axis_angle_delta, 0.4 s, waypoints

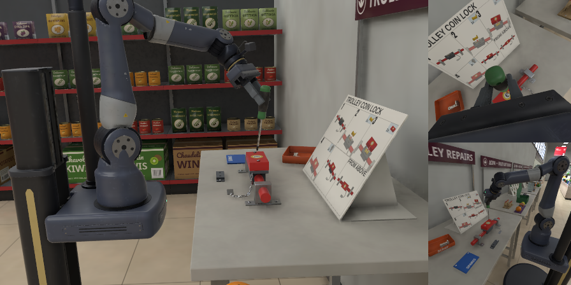R 485 85 278, 54 -35 -76, -53 -85 1, 33. Base. Camera 317 -1100 432, 1 97 -23, 100 -2 -4

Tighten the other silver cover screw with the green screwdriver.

position: -2.1 -4.1 -0.3; rotation: -0.06 -0.30 0.95 25.4; gripper: 0.1
base: 0.0 0.0 0.0
